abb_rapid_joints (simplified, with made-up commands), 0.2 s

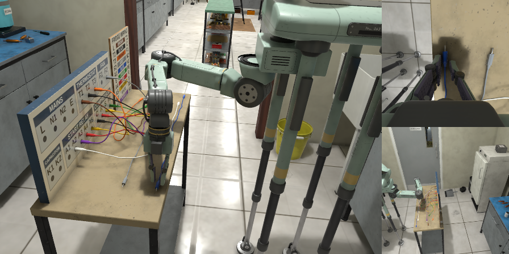R joints 23 94 -86 128 94 -83 14, 512 281 807, 0 14 -99, 100 2 0, 18. Torso joints 596. Base. Camera 364 1019 1410, 6 -87 -49, -99 -10 4
MoveAbsJ [23.3,94.0,-85.9,127.8,93.7,-83.2,13.6], v10, fine, tool0;
g_MoveTo 18.4;
Set_torso [596.1];
Set_base [0.0,0.0,0.0];

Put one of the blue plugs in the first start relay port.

MoveAbsJ [23.4,93.9,-86.7,127.9,93.1,-82.6,13.7], v30, fine, tool0;
Set_torso [595.0];
Set_base [0.2,0.0,0.0];
